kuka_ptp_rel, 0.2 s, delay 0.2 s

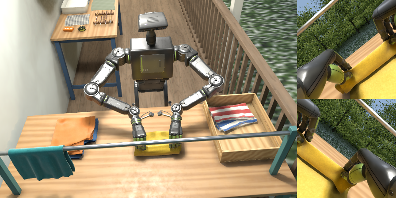R joints 74 36 -103 102 -7 -57 99, 599 -86 870, 55 10 -83, 82 16 56, 2, tips 16 32 124, 17 49 125, 4 49 126, -12 47 122, -28 49 109. L joints 78 34 -108 102 -5 -58 103, 596 76 870, 54 -10 -84, -82 15 -55, 3, tips 17 -34 125, 23 -52 126, 5 -51 128, -13 -47 122, -27 -49 110. Torso joints 391. Base. Camera 1586 -81 2119, -75 2 -66, 6 100 -3

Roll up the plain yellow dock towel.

R: PTP_REL {A1 -2.46, A2 0.33, A3 -0.11, A4 1.61, A5 -5.36, A6 -2.90, A7 1.55}
R: GRIP(0.0)
L: PTP_REL {A1 -1.78, A2 0.28, A3 -0.61, A4 1.75, A5 -4.48, A6 -3.23, A7 1.53}
L: GRIP(0.0)
